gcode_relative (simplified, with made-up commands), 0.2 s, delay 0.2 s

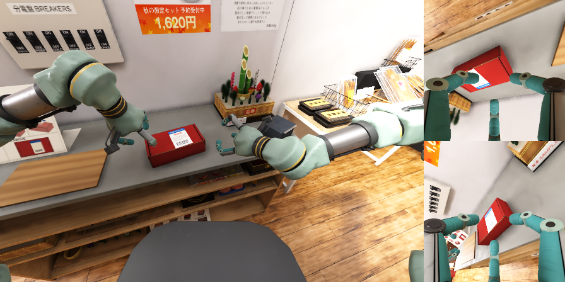R 510 -48 172, 77 53 -34, -28 -19 -94, 59, tips 0 -37 139, 33 19 140, -32 18 140. L 479 226 181, 38 -2 -92, -41 89 -19, 59, tips 0 38 140, 33 -19 139, -32 -19 140. Base. Head 0 42. Camera 109 0 500, 74 0 -67, 0 -100 0

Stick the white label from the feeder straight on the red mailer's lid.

T1 G91 G1 X1.0 Y-0.3 Z-0.5 A0.0 B0.0 C0.0 S59.5
T2 G91 G1 X1.0 Y-0.3 Z-0.4 A0.0 B0.0 C0.0 S59.8
